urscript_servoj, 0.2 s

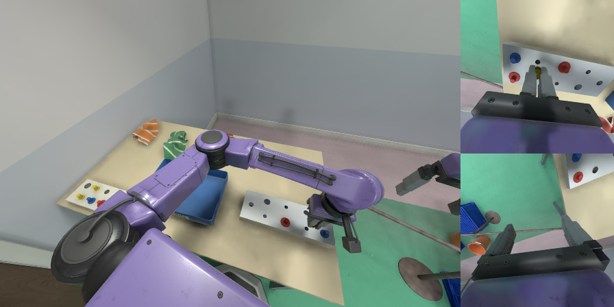R joints 152 47 33 97 -22 -101 59, 498 -312 1040, 0 0 -100, 0 100 0, 94. L joints 87 0 95 92 -54 -117 143, 380 -117 899, -1 0 -100, -21 98 0, 11. Torso joints 678. Base. Head 28 48. Camera 120 37 1392, 59 31 -74, 47 -88 0
servoj([2.6516, 0.8176, 0.5846, 1.6916, -0.3860, -1.7590, 1.0278]) # right
rq_move(0) # right
servoj([1.5122, 0.0005, 1.6601, 1.5998, -0.9355, -2.0433, 2.4892]) # left
rq_move(226) # left
set_torso([0.678])
set_base([0.000, 0.000, 0.0000])
set_head([0.4892, 0.8392])

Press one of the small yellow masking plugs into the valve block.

servoj([1.5070, 0.0009, 1.6528, 1.6028, -0.9463, -2.0330, 2.4949]) # left
rq_move(254) # left
set_base([0.000, 0.000, 0.0001])
